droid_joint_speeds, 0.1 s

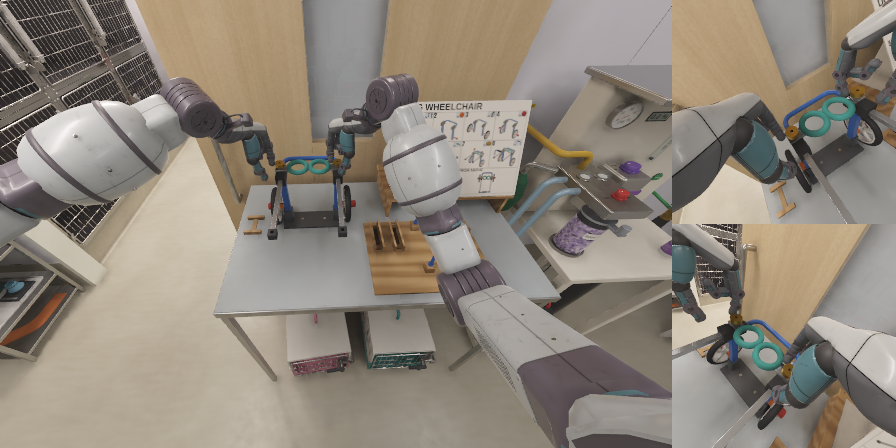R joints 53 13 -20 99 38 -94 12, 747 -35 1129, -6 19 -98, 91 42 3, 28, tips 21 24 153, 22 92 155, 9 54 93. L joints 78 51 -65 106 60 -65 47, 735 164 1130, 0 -21 -98, -98 18 -4, 28, tips 21 -24 153, 22 -90 155, 8 -54 93. Torso joints 556. Head -3 47. Camera 124 1 1536, 68 -4 -73, -5 -100 0

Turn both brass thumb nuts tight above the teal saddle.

[-0.01, 0.06, 0.05, 0.02, 0.05, -0.02, -0.04, 0.77, 0.000, 0.000, 0.000, 0.000, 0.000, 0.000, 0.000, 0.000, 0.000, 0.01, -0.10, 0.00, -0.03, -0.05, -0.04, 0.06, 0.77, 0.000, 0.000, 0.000, 0.000, 0.000, 0.000, 0.000, 0.000, 0.000, 0.000, 0.00, 0.00]
